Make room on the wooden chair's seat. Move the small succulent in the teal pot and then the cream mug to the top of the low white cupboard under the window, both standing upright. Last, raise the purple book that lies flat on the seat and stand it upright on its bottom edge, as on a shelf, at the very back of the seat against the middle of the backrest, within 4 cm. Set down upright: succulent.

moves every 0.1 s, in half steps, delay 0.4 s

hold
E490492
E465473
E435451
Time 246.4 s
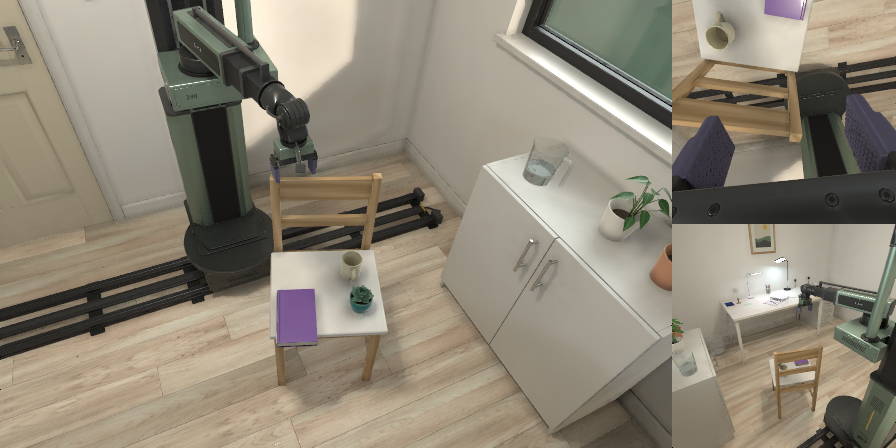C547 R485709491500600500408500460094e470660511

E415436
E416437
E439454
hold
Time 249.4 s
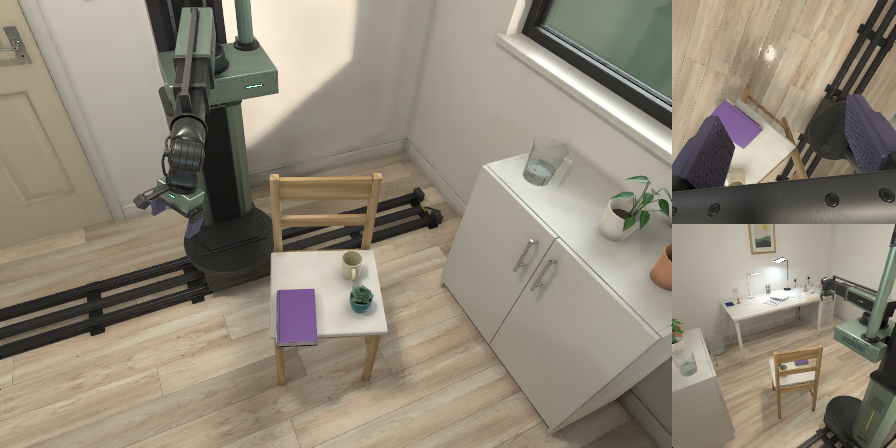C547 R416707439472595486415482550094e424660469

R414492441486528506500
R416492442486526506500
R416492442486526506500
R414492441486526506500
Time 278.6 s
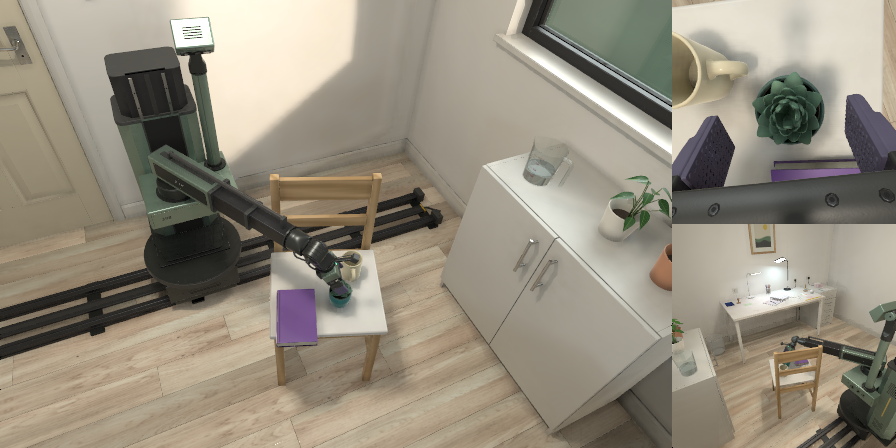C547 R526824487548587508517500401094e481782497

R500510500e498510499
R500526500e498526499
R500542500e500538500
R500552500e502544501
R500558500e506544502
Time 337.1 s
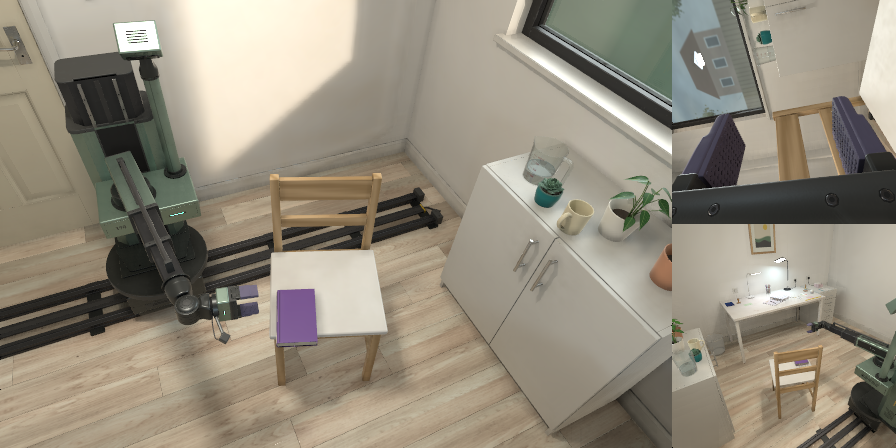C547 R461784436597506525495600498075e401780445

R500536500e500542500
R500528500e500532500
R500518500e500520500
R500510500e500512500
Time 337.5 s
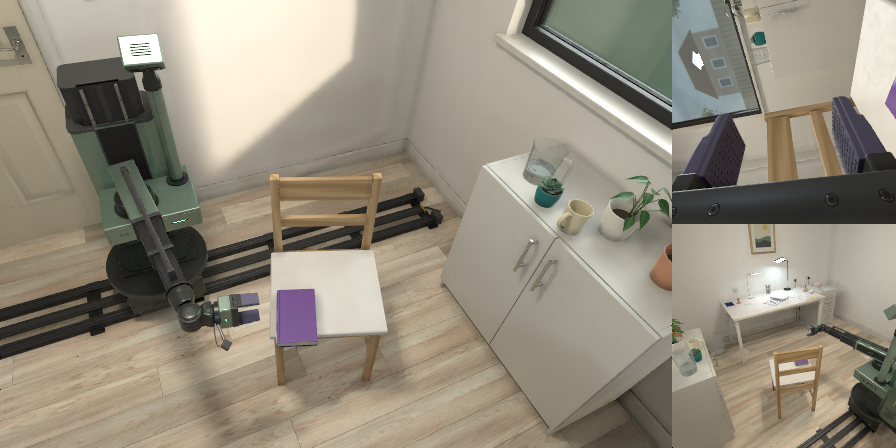C547 R461793436597505525495600498075e401790445

R500506500e500506500
hold
hold
hold
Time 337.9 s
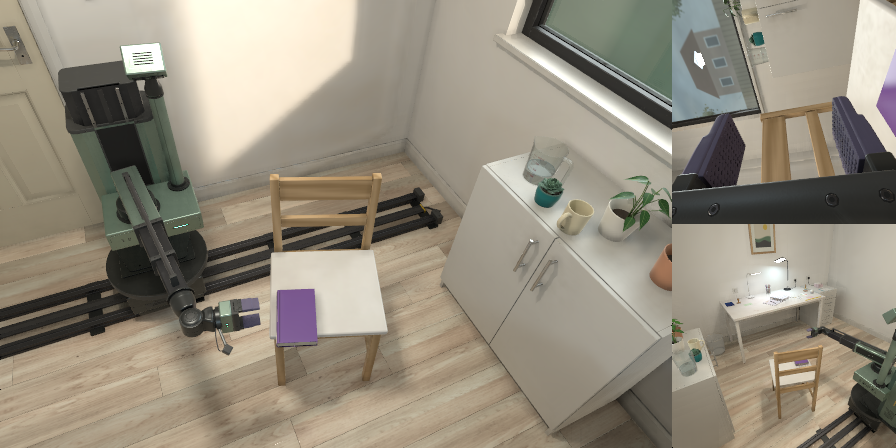C547 R461799436597504525496600499075e401797445

R500504500
R500512500e500514500
R500524500e500524500
R500534500e500534500
R500544500e500540500
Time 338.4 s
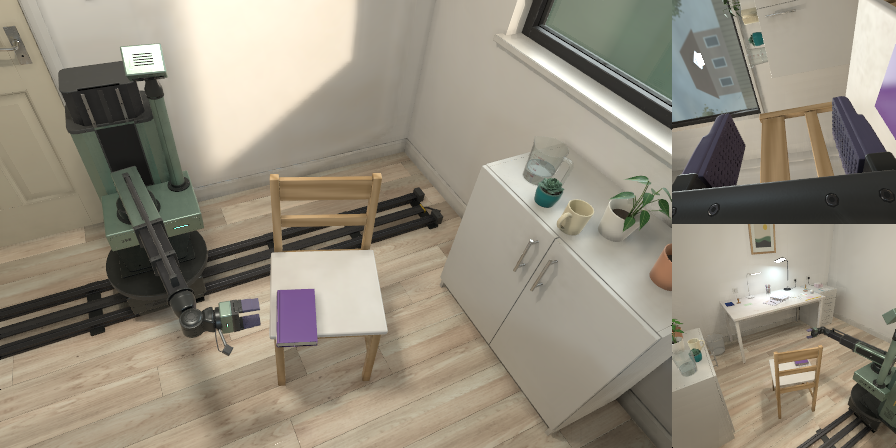C547 R461799436597504525496600499075e401797445

R500552500e500542500
R500554500e500544500
R500552500e500544500
R500552500e500542500
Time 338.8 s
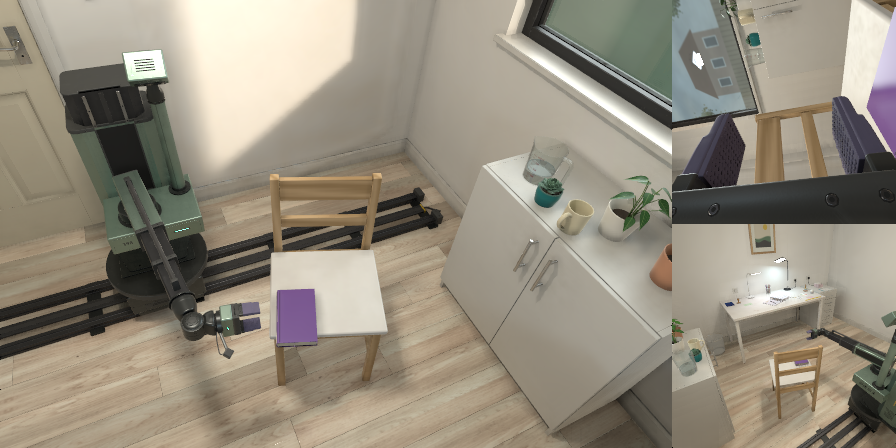C547 R461804436597504525496600499075e401802445

R500550500e500542500
R500548500e500542500
R500548500e500542500
R500550500e500542500
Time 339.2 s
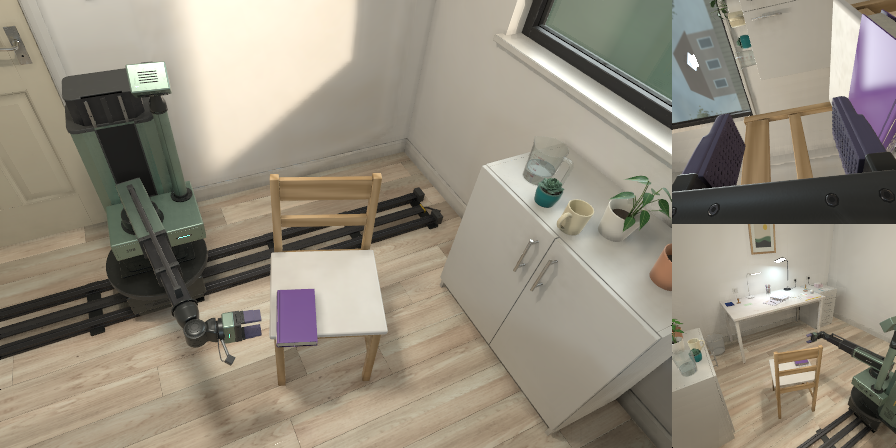C547 R461816436597506525494600498075e401812445

R500550500e500542500
R502548501e500542500
R502548501e500542500
R500548500e500544500
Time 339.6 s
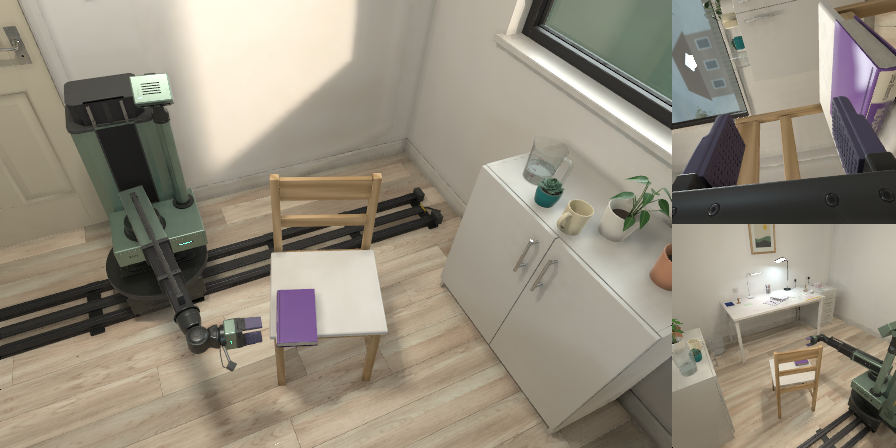C547 R461826436597506525494600498075e401822445

R500550500e500542500
R500550500e500542500
R500548500e500542500
R500544500e500544500
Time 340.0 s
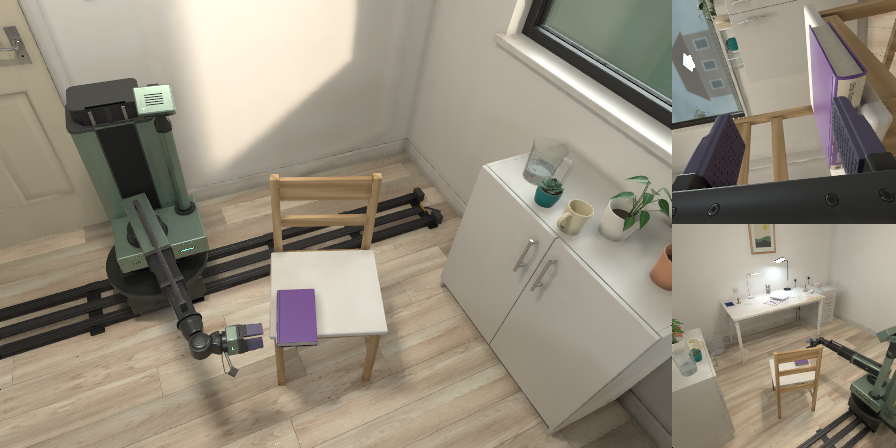C547 R461836436597506525495600498075e401832445

R500538500e500542500
R500528500e500532500
R500514500e500516500
hold
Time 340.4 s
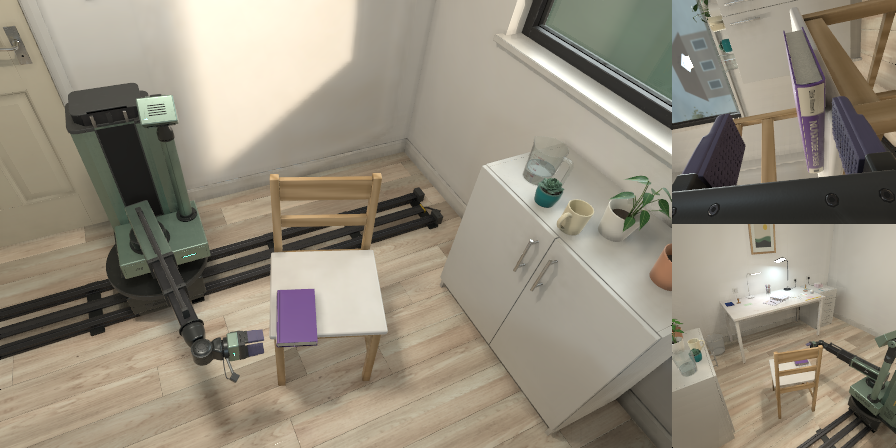C547 R461846436597505525495600498075e401842445

hold
R519500508500498500500
R538500514
R544500514
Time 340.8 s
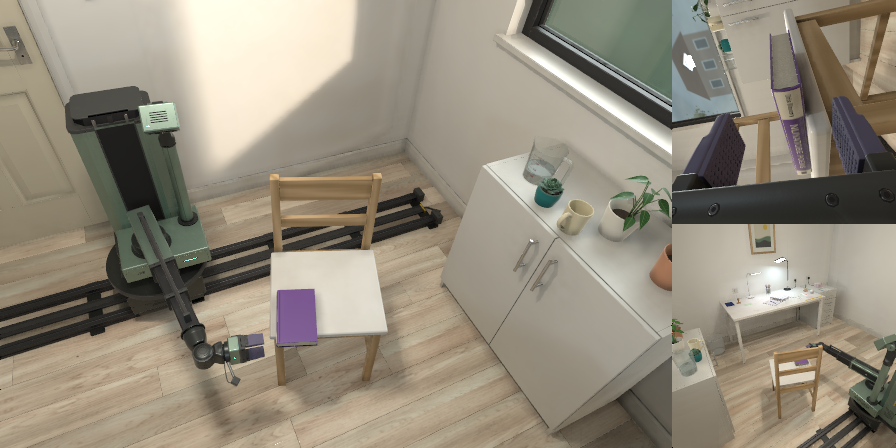C547 R461851436597504525496600499075e401849445

R541500510
R539500510
R537500509
R537500509
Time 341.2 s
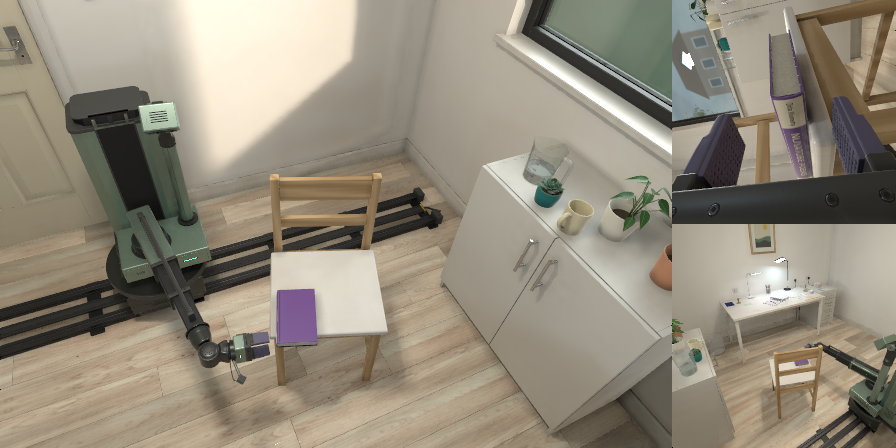C547 R466851438597504526496600499075e404849446

R537500507
R537500509
R534500511
R522500505
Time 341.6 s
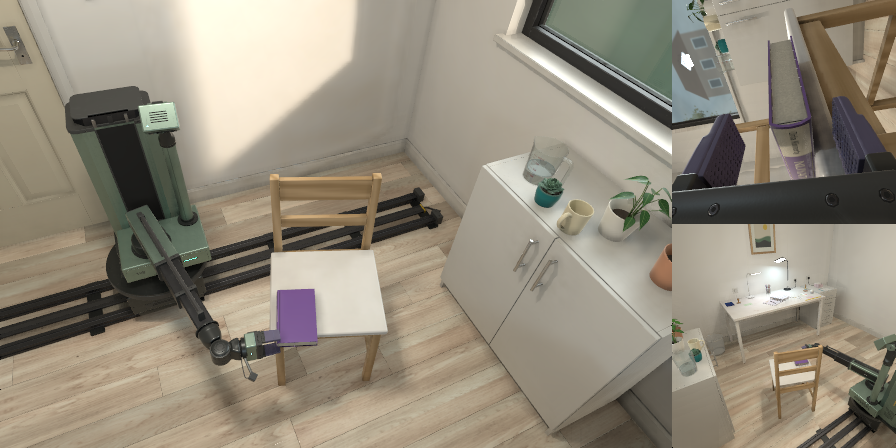C547 R475851441596504526496600499075e412849448

hold
hold
R500500500500500500460
R500500500500500500460
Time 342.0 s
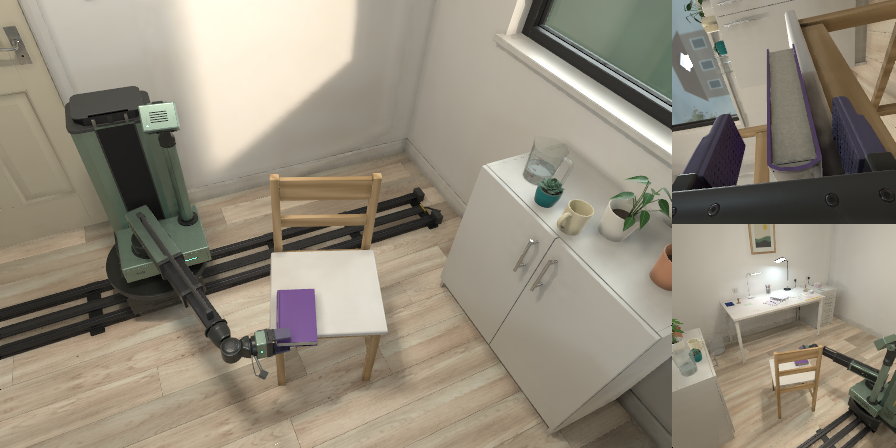C547 R483851442597504526496600499075e419849449

R500500500500500500460
R500500500500500500460
R500500500500500500460
R500500500500500500460
R500500500500500500466
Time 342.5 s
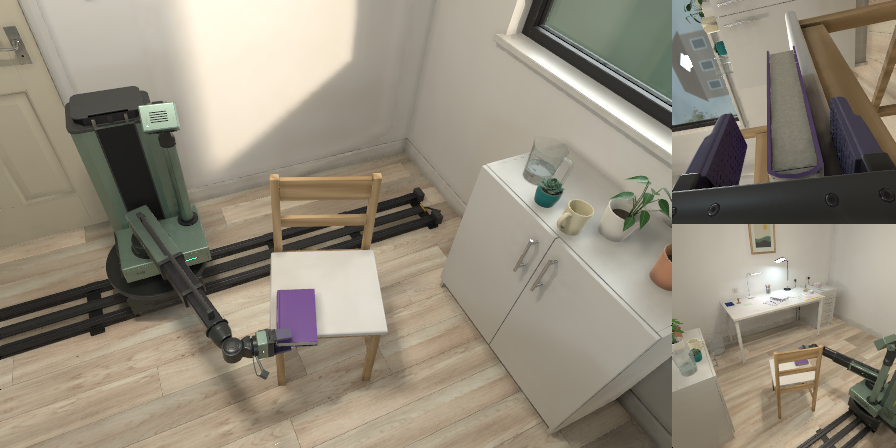C547 R483851442597504526496600499071e420849449

hold
hold
hold
R499498502
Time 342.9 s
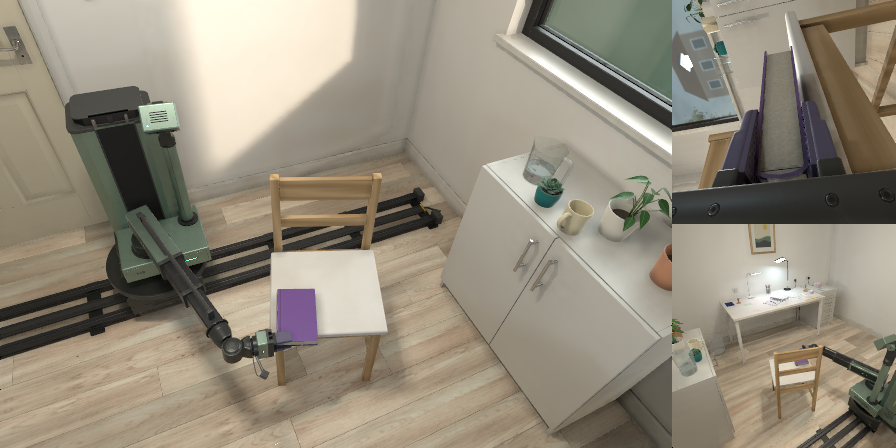C547 R483851442597504526496600499031e420849449

R499490502e500492500
R500480500e501480498
R500466500e501470498
R500454500e501462498
R500444500507500498500e501456498
R500436500e501456498
R500438500e501456498
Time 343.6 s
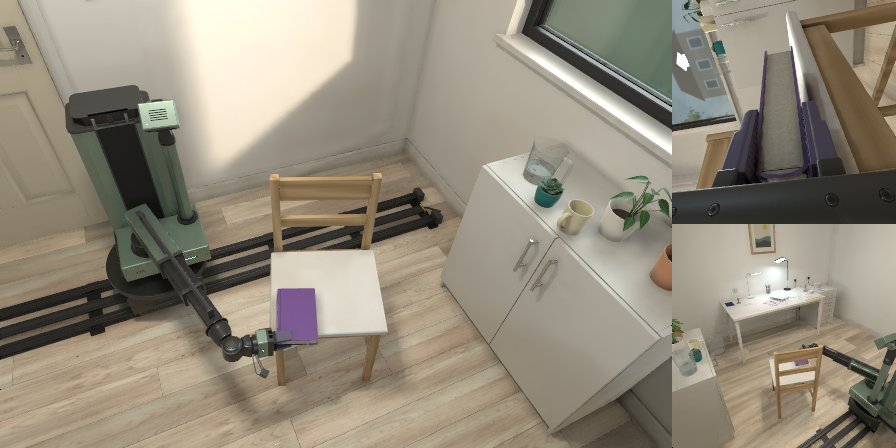C547 R483850443597505526495600497031e420847449

R500444500504500501500e500458500
R500444500e500458500
R499446502504500501500e500458500
R498446501e500458500
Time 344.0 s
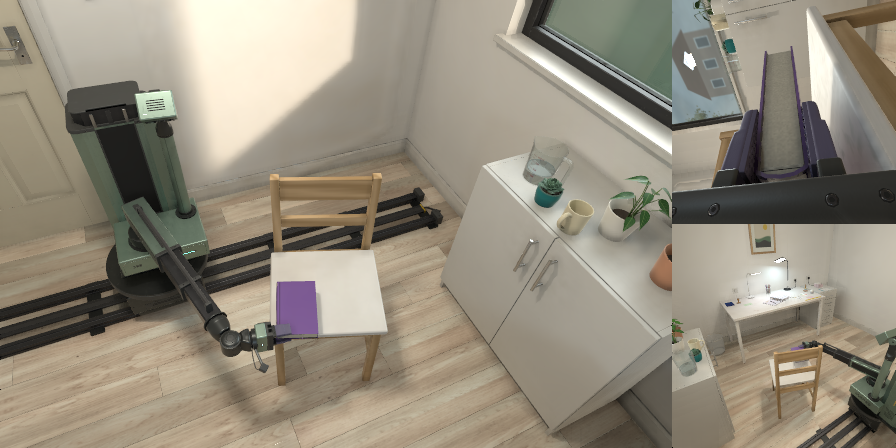C547 R483838442597503526497600499031e420838449

R500448500e501458498
R500448500e501458498
R500446500e501458498
R500446500e501458498
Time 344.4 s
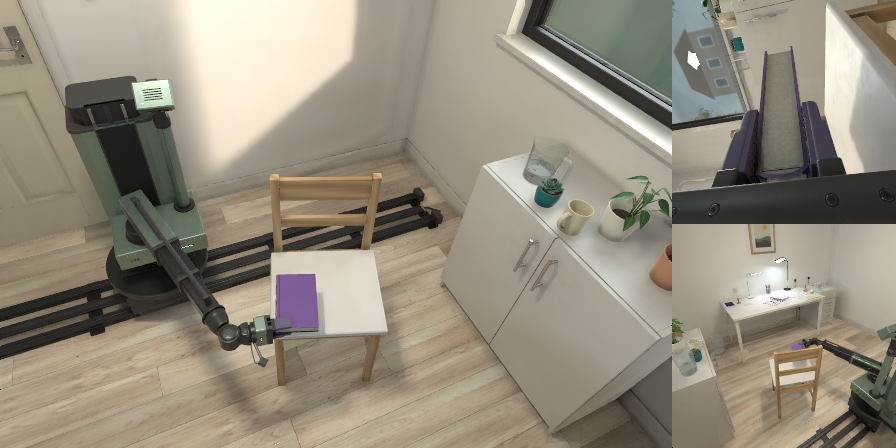C547 R483828443597503526498600499031e420828449

R500446500e501458498
R500446500e500458500
R500446500e500458500
R500448500e500458500
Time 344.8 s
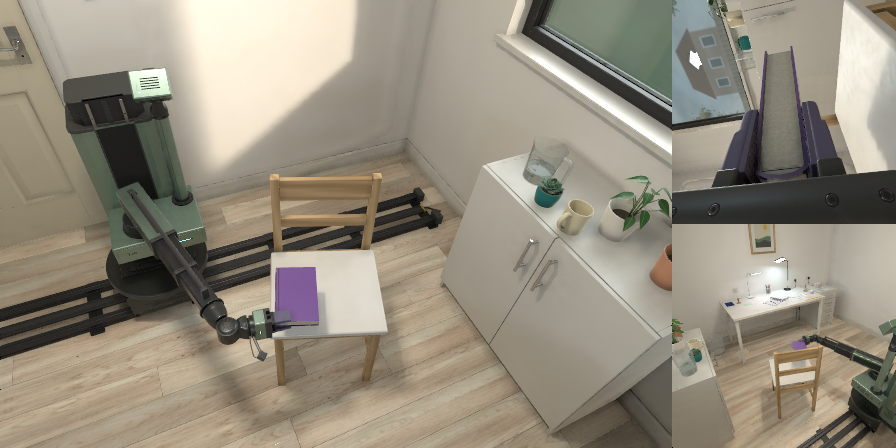C547 R483819443597503526498600499031e420818449

R498448501e500458500
R498448501e500456500
R500454500e501458498
R500464500e502462499
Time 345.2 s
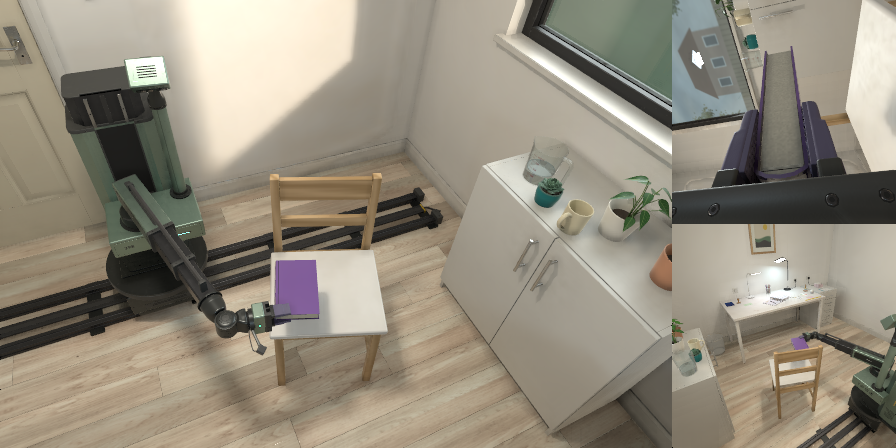C547 R483808442597502526498600499031e420808449

R500476500e501476498
R500488500e501490498
Re501498498
hold
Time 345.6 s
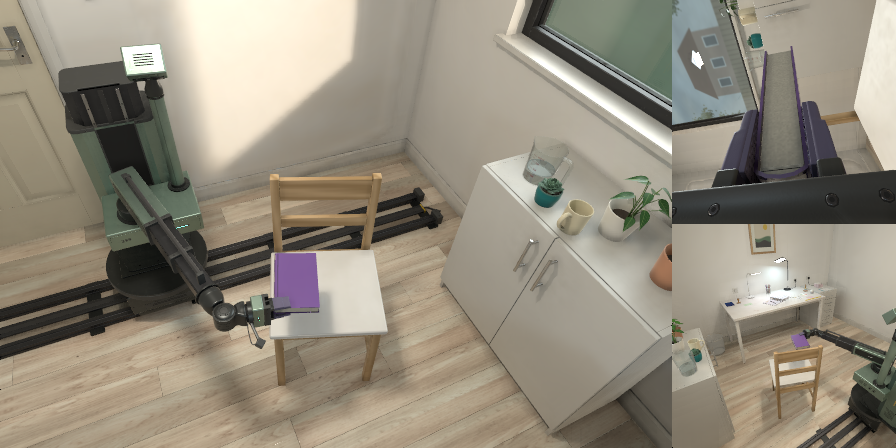C547 R483798442597504526496600499031e420798449

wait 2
R510498535492498498500
R522502570478498495500
R527502582475498494500
R525500581476496495500
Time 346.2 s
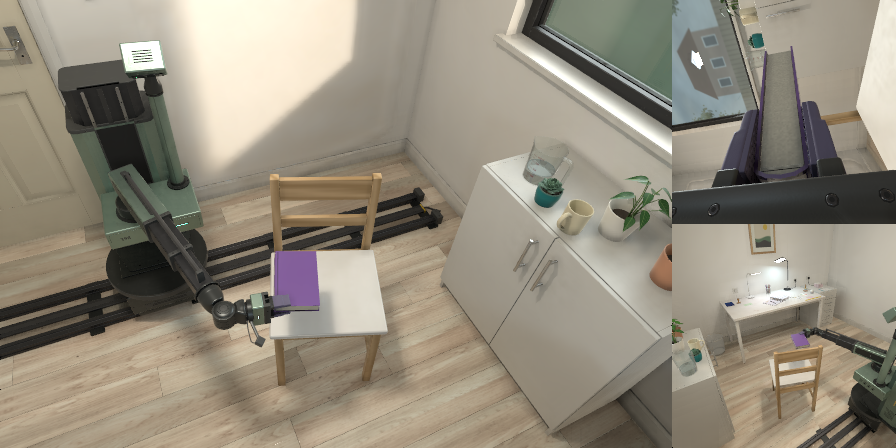C547 R483797442597504526496600499031e420795449

R523500580476496495500
R523500580476496495500
R523500580475496494500
R523500580475496494500
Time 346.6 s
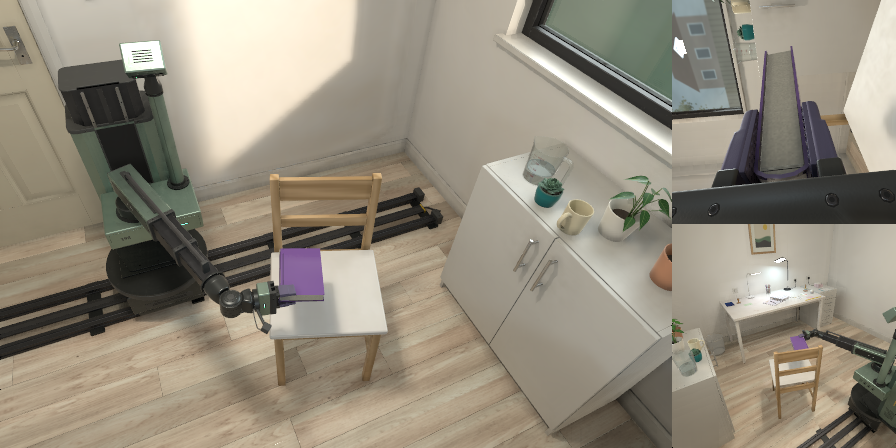C547 R487798454596507525498598483031e423795460

R521500582475496494500
R519500581475496494500
R519500581473494494500
R519502581471494493500
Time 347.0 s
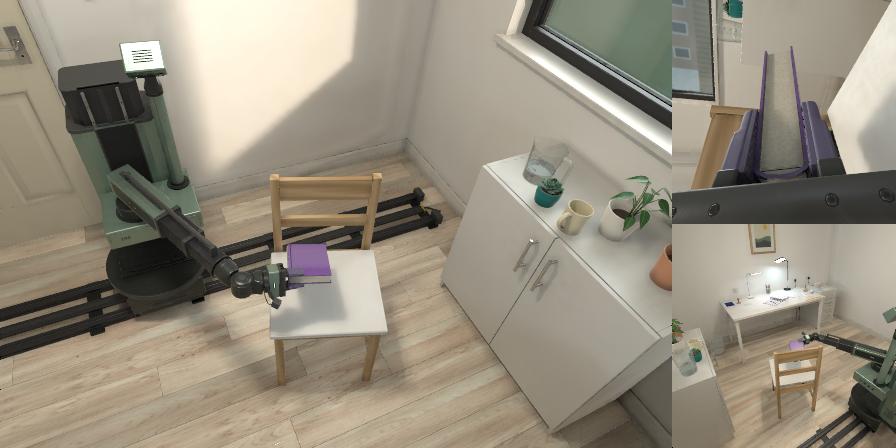C547 R493799472596509525502592461031e427795476

R516500578471496493500
R512500575471496493500
R512500571471496493500
R513500567473496494500
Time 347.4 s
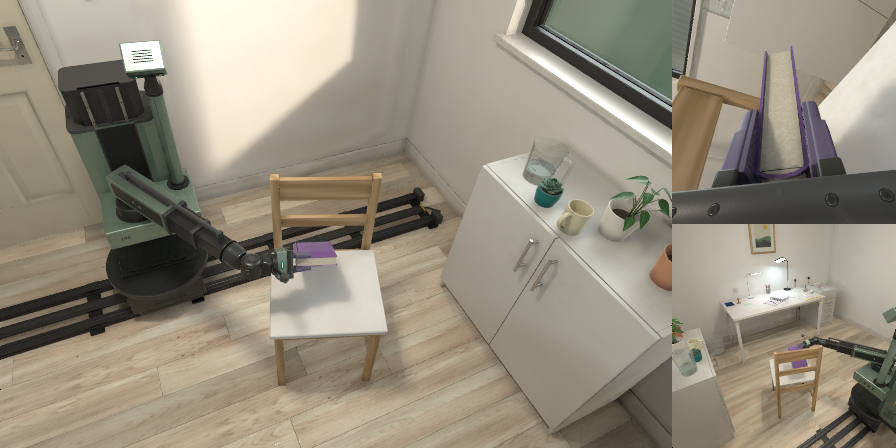C547 R497800488596511525505581442031e430795492

R510500564471494493500
R509500559471494493500
R509498553471496493500
R508498549469496492500
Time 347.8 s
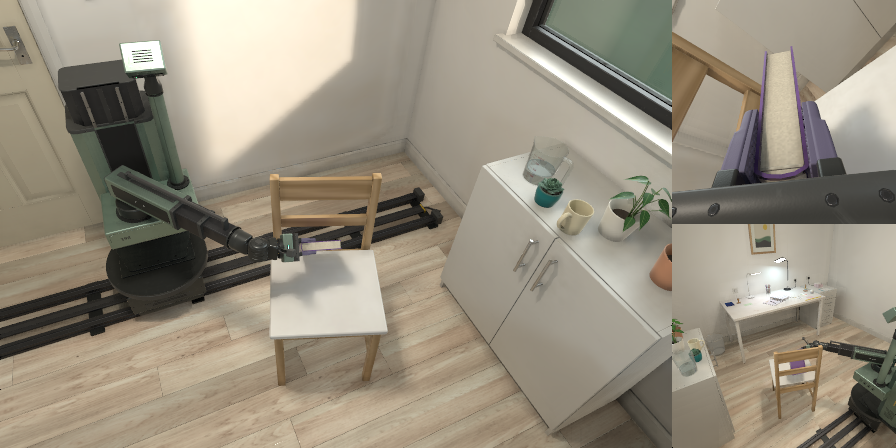C547 R501801507596514524511560421031e432795507

R505500545469496492500
R504500541471498493500
R505498533475498494500
R503498530478496495500
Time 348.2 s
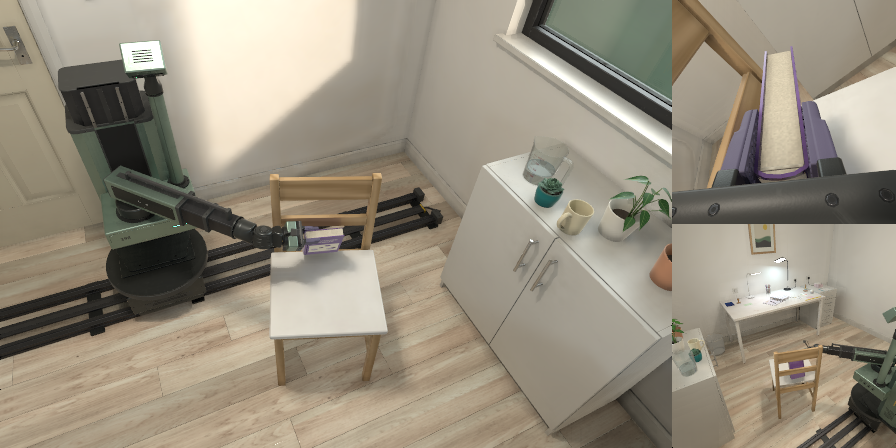C547 R504802520596515522515538409031e434795519

R500498527487498496500
R498496527
R499496525501498498500
R499498523
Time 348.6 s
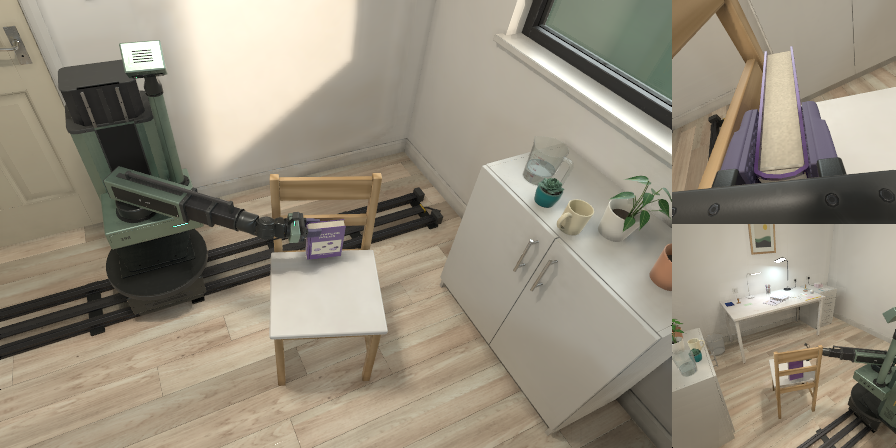C547 R505803529597516520518514403031e434795527

R498496514498500499500
R498496506
hold
hold
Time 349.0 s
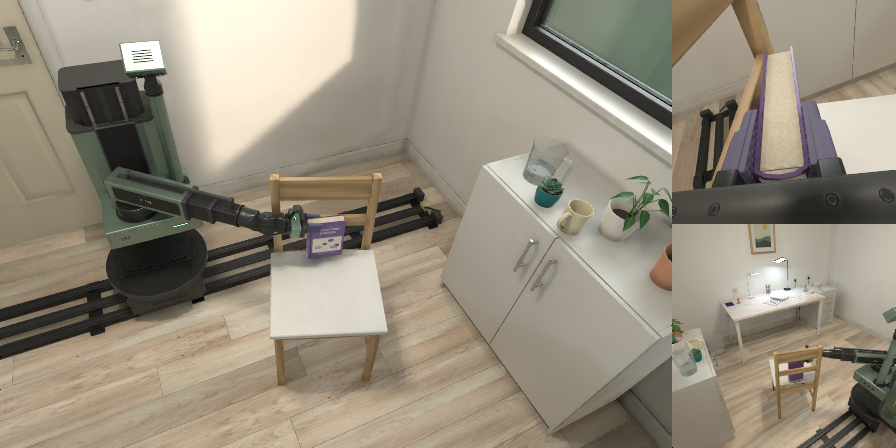C547 R505803535597517520519507402031e434795532

hold
hold
hold
R498498499
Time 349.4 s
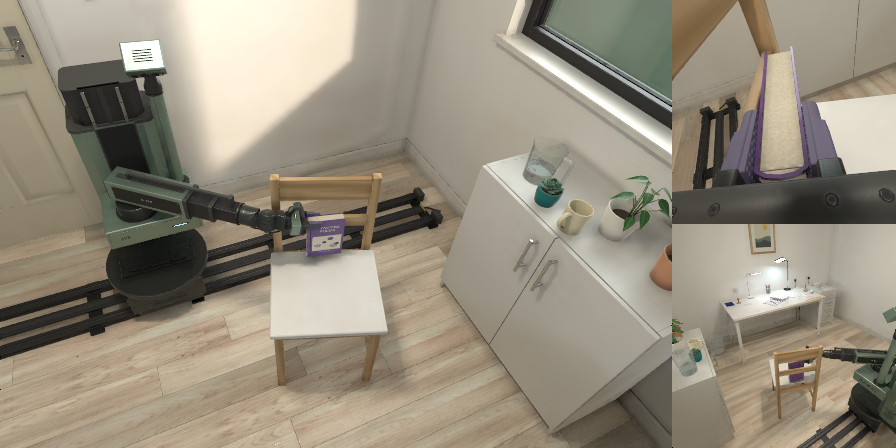C547 R505803537596518520519506402031e434794534

R498500499
R500502500
R500502500
R500502500
R500504500
R500506500
R498506499
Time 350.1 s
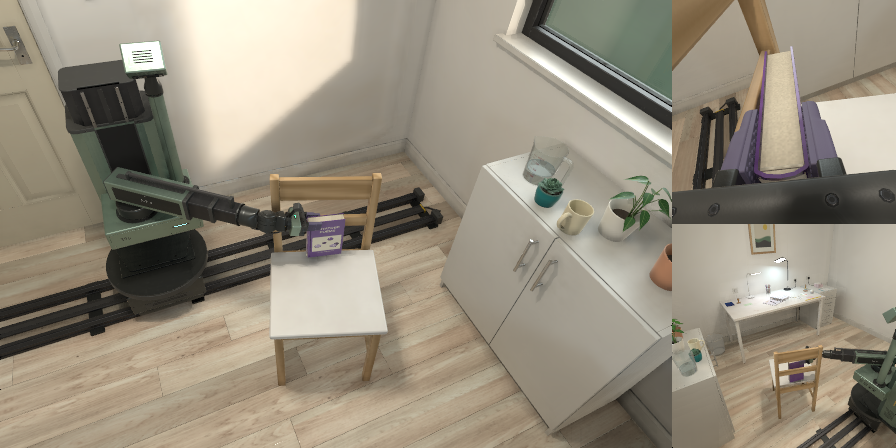C547 R505804536596517520519506402031e434795533

R498506499
R500506500
R500506500
R500498500e498498499
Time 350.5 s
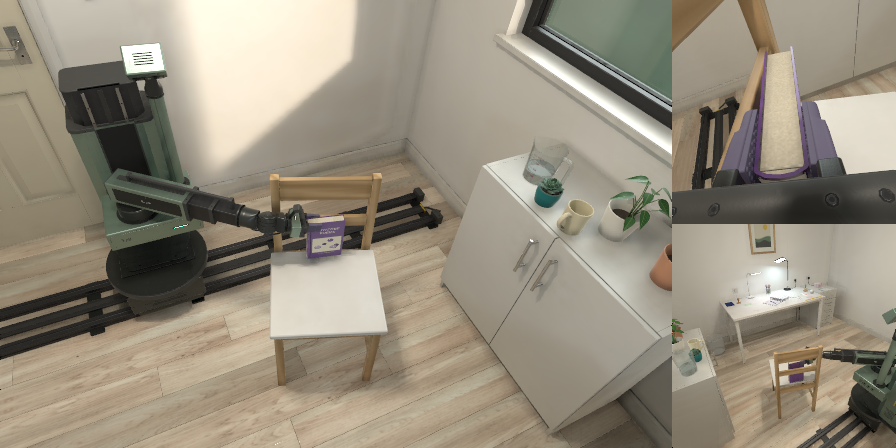C547 R505806536596517520519506402031e434797533

hold
hold
hold
hold
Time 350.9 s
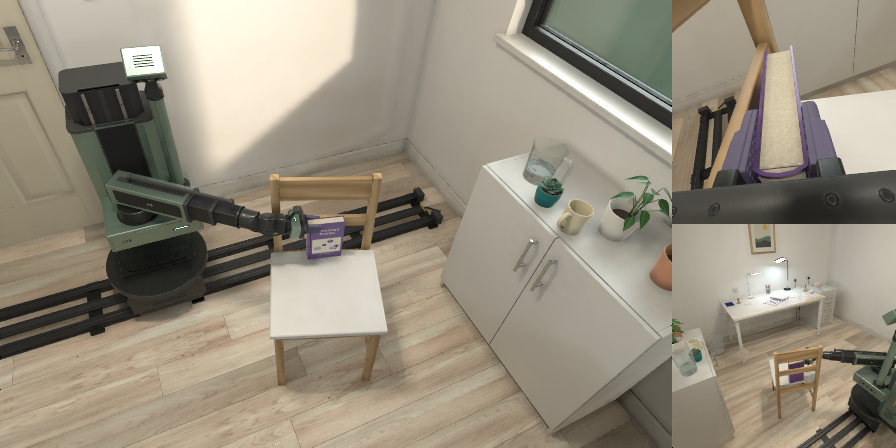C547 R505807536596517520519506402031e434799533

R500498500500500500514
R500498500500500500509
hold
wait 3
R500498500500500500510
